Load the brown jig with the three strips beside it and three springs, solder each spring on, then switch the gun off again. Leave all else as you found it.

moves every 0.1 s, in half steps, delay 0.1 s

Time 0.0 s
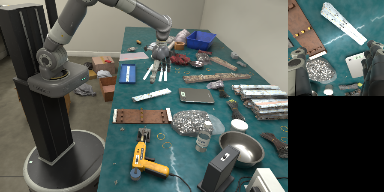C533 R527631518500600500544500590152t500408676i530590678m500590678r470590678e438525495

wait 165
R494504464502500499500
R488510424503500498500
R482514393508500498500
R479518381508500498500
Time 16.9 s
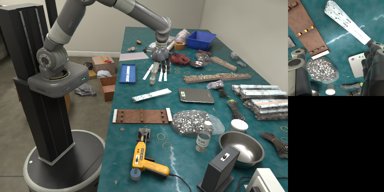C533 R525633508501600502544498590152t500408676i530590678m500590678r470590678e435523489

R479520376508500498500
R478518375508500498500
R478518375508502498500
R478518375508502498500
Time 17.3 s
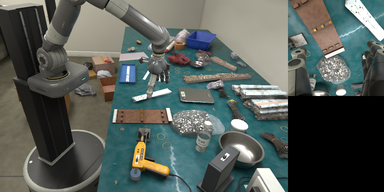C533 R520637480503600508544491590152t500408676i530590678m500590678r470590678e430523478

R478518375508500498500
R478518375507500496500
R478518375507500496500
R479518376508500498500
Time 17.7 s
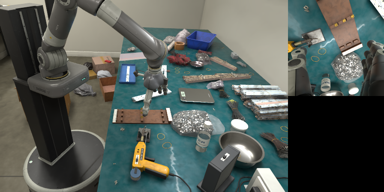C533 R516640456505599514544485589152t500408676i530590678m500590678r470590678e428525468

R478520375506502499500
R478520375506502499500
R480518378507500496500
R480518383507500496500
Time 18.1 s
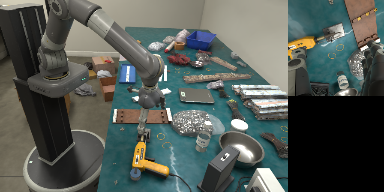C533 R511645426507598520544479587152t500408676i530590678m500590678r470590678e427535450

R483516404
R488510433503502498500
R495504466
R498502488
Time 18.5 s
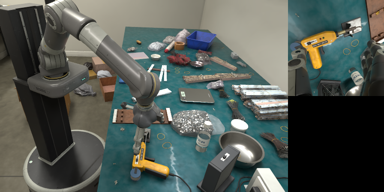C533 R508648407509597524543474586152t500408676i530590678m500590678r470590678e427542442

hold
hold
hold
hold
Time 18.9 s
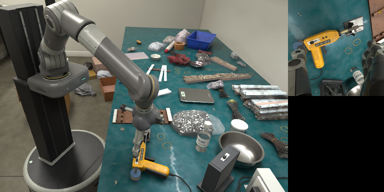C533 R508648407509597524544475586152t500408676i530590678m500590678r470590678e427542442

hold
hold
hold
hold
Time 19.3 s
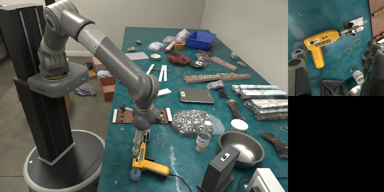C533 R508648407509597524544475586152t500408676i530590678m500590678r470590678e427542442

hold
hold
hold
hold
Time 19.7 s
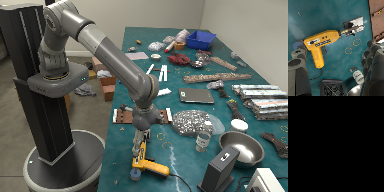C533 R508648407509597524544475586152t500408676i530590678m500590678r470590678e427542442

hold
hold
hold
hold
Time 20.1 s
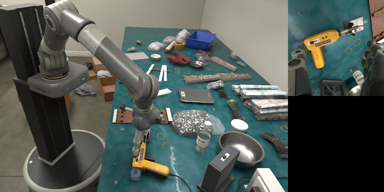C533 R508648407509597524544475586152t500408676i530590678m500590678r470590678e427542442

hold
hold
hold
hold
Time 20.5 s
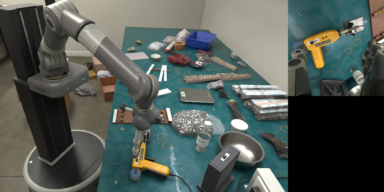C533 R508648407509597524544475586152t500408676i530590678m500590678r470590678e427542442

hold
hold
hold
hold
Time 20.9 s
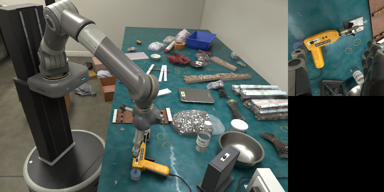C533 R508648407509597524544475586152t500408676i530590678m500590678r470590678e427542442

hold
hold
hold
hold
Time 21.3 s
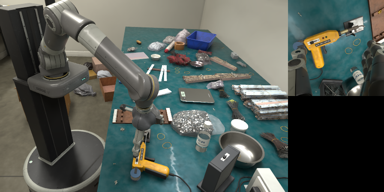C533 R508648407509597524544475586152t500408676i530590678m500590678r470590678e427542442

hold
hold
hold
hold
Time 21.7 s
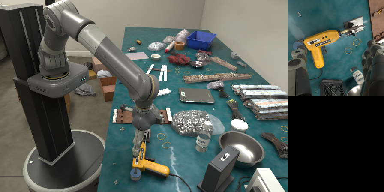C533 R508648407509597524544475586152t500408676i530590678m500590678r470590678e427542442

hold
hold
hold
hold
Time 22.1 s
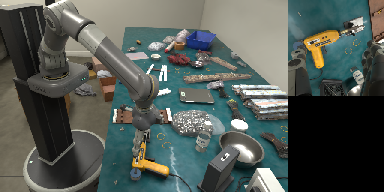C533 R508648407509597524544475586152t500408676i530590678m500590678r470590678e427542442

hold
hold
hold
hold
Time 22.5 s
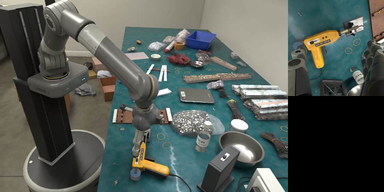C533 R508648407509597524544475586152t500408676i530590678m500590678r470590678e427542442

hold
hold
hold
hold
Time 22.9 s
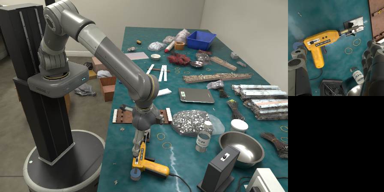C533 R508648407509597524544475586152t500408676i530590678m500590678r470590678e427542442

hold
hold
hold
hold
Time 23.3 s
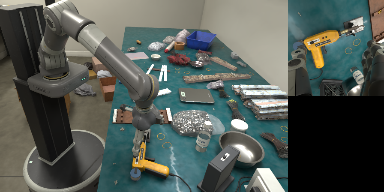C533 R508648407509597524544475586152t500408676i530590678m500590678r470590678e427542442

hold
hold
hold
hold
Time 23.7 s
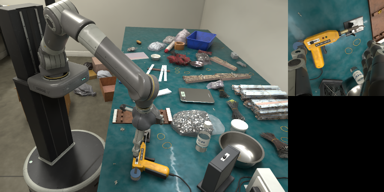C533 R508648407509597524544475586152t500408676i530590678m500590678r470590678e427542442

hold
hold
hold
hold
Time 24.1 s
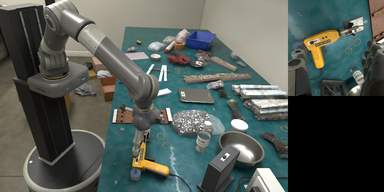C533 R508648407509597524544475586152t500408676i530590678m500590678r470590678e427542442

hold
hold
hold
hold
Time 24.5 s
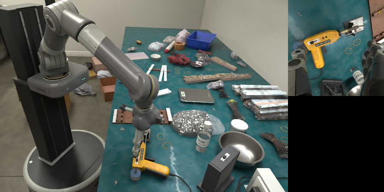C533 R508648407509597524544475586152t500408676i530590678m500590678r470590678e427542442

hold
hold
hold
hold
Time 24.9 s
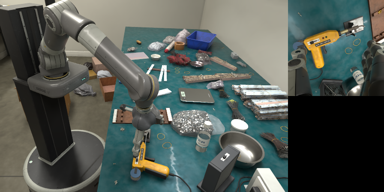C533 R508648407509597524544475586152t500408676i530590678m500590678r470590678e427542442

hold
hold
hold
hold
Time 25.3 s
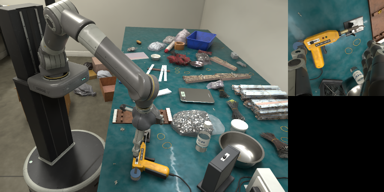C533 R508648407509597524544475586152t500408676i530590678m500590678r470590678e427542442

hold
hold
hold
hold
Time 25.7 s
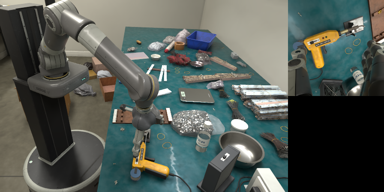C533 R508648407509597524544475586152t500408676i530590678m500590678r470590678e427542442

hold
hold
hold
hold
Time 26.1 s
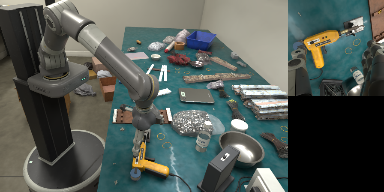C533 R508648407509597524544475586152t500408676i530590678m500590678r470590678e427542442

hold
hold
hold
hold
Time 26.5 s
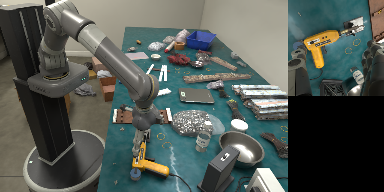C533 R508648407509597524544475586152t500408676i530590678m500590678r470590678e427542442

hold
hold
hold
hold
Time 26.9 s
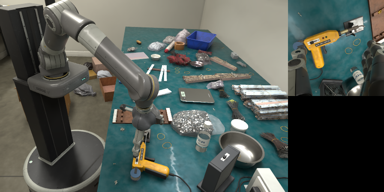C533 R508648407509597524544475586152t500408676i530590678m500590678r470590678e427542442

hold
hold
hold
hold
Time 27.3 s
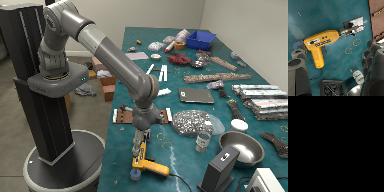C533 R508648407509597524544475586152t500408676i530590678m500590678r470590678e427542442

hold
hold
hold
hold
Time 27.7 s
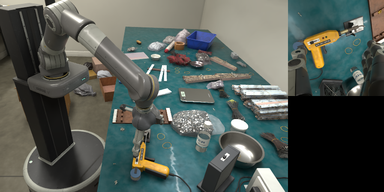C533 R508648407509597524544475586152t500408676i530590678m500590678r470590678e427542442

hold
hold
hold
hold
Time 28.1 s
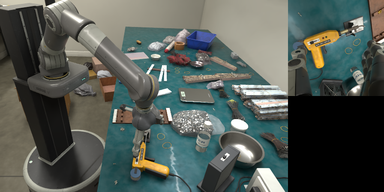C533 R508648407509597524544475586152t500408676i530590678m500590678r470590678e427542442

hold
hold
hold
hold
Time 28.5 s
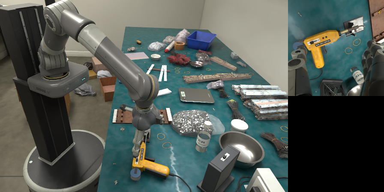C533 R508648407509597524544475586152t500408676i530590678m500590678r470590678e427542442

hold
hold
hold
hold
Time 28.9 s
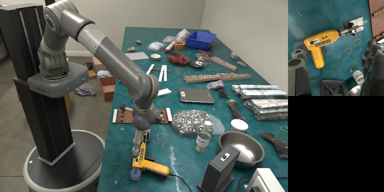C533 R508648407509597524544475586152t500408676i530590678m500590678r470590678e427542442

hold
hold
hold
hold
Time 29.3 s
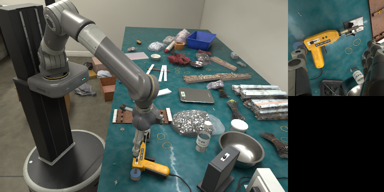C533 R508648407509597524544475586152t500408676i530590678m500590678r470590678e427542442

hold
hold
hold
hold
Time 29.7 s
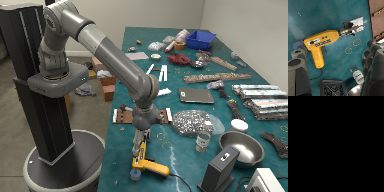C533 R508648407509597524544475586152t500408676i530590678m500590678r470590678e427542442

hold
hold
hold
hold
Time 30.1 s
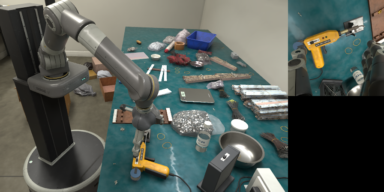C533 R508648407509597524544475586152t500408676i530590678m500590678r470590678e427542442

hold
hold
hold
hold
